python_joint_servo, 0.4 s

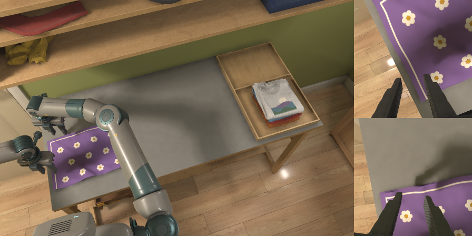R joints 102 -4 -109 61 -73 78 -102, 692 103 871, 5 0 -100, -28 -96 -1, 43. L joints 113 37 -116 121 100 -71 62, 512 171 871, 0 0 -100, -27 -96 0, 42. Torso joints 595. Base. Camera -116 -239 2191, 47 -14 -87, -30 -95 -1
right.servo_j([1.775, -0.077, -1.899, 1.066, -1.273, 1.355, -1.776])
right.gripper.move(0.043)
left.servo_j([1.974, 0.648, -2.032, 2.107, 1.745, -1.235, 1.082])
left.gripper.move(0.042)
torso.move(0.595)
base.move(0.000, 0.000, 0.000)

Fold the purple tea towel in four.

right.servo_j([1.678, -0.262, -1.886, 0.797, -1.279, 1.407, -2.110])
left.servo_j([1.948, 0.657, -2.089, 2.253, 1.632, -1.155, 1.498])
